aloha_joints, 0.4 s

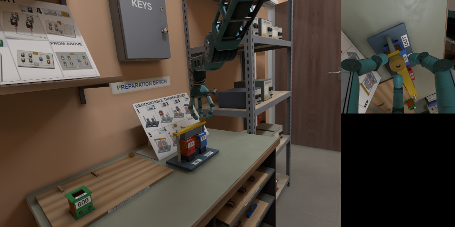R joints 43 51 40 -5 -67 -167, 481 -382 998, -16 22 -96, -55 79 27, 42, tips 0 -29 152, 26 15 153, -26 15 152. Torso joints 826. Base. Camera 30 383 1203, 63 -75 -20, -78 -62 -11
[0.759, 0.885, 0.697, -0.096, -1.169, -2.914, 0.28, 0.000, -0.029, 0.152, 0.026, 0.015, 0.153, -0.026, 0.015, 0.152, 0.826, 0.000, 0.000, 0.000]

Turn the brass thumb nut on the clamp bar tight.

[0.763, 0.886, 0.691, -0.096, -1.168, -2.895, 0.22, 0.000, -0.024, 0.152, 0.020, 0.012, 0.153, -0.021, 0.013, 0.152, 0.826, 0.000, 0.000, 0.000]
